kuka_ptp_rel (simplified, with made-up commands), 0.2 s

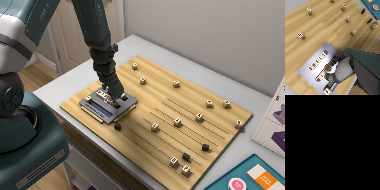R joints -19 52 117 4 108, 477 176 885, 8 64 -77, 10 -77 -63, 18, tips 15 24 124, 16 70 126, 6 43 74. Torso joints 791. Base. Camera -41 -484 1627, 54 50 -68, 67 -74 -1

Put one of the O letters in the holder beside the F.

PTP_REL {A1 7.09, A2 1.29, A3 -3.31, A4 -0.76, A5 -10.31}
GRIP(17.7)
